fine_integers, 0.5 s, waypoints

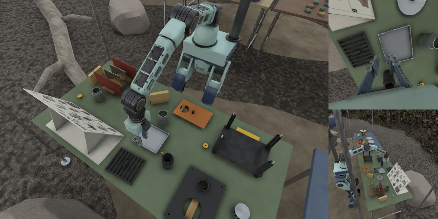R 689 17 106, 0 1 -100, -100 -3 0, 30. Base. Camera 969 323 866, -51 -33 -80, -54 84 0
68859,1696,10648,-22489,21900,127,2953,0,0,0

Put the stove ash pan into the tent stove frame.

68951,1488,2571,-22600,21817,257,2953,-9,-5,-3
